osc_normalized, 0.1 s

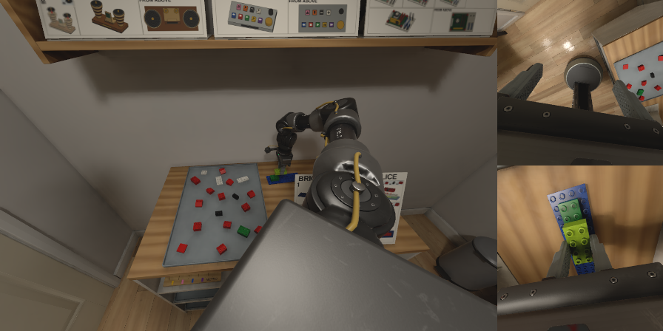R 343 -718 67, 0 0 -100, 68 -73 0, 30. L 584 184 485, 0 0 -100, 0 -100 0, 110. Base. Head -54 41. Camera 98 -69 692, 44 -61 -66, -81 -58 0

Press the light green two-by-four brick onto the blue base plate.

[-0.035, -0.016, -0.023, 0.001, -0.003, 0.004, 1.00, 0.000, 0.000, 0.000, 0.000, 0.000, 0.000, -1.00, 0.000, 0.000, 0.000, 0.000, 0.000]
